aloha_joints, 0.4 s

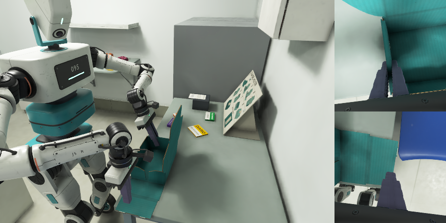R joints 69 52 -76 97 77 -89 45, 473 -274 66, 0 1 -100, -1 -100 -1, 0. L joints 69 29 -89 112 46 -85 84, 468 81 44, 39 0 -92, -1 -100 0, 9. Torso joints 376. Base. Camera 728 -693 650, -23 85 -47, 97 26 0
[1.197, 0.515, -1.553, 1.952, 0.810, -1.485, 1.458, 0.07, 1.212, 0.899, -1.327, 1.702, 1.351, -1.554, 0.785, 0.00, 0.376, 0.000, 0.000, 0.000]

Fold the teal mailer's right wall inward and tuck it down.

[1.191, 0.511, -1.556, 1.925, 0.825, -1.471, 1.440, 0.03, 1.155, 0.935, -1.339, 1.660, 1.322, -1.485, 0.715, 0.00, 0.376, 0.000, 0.000, 0.000]
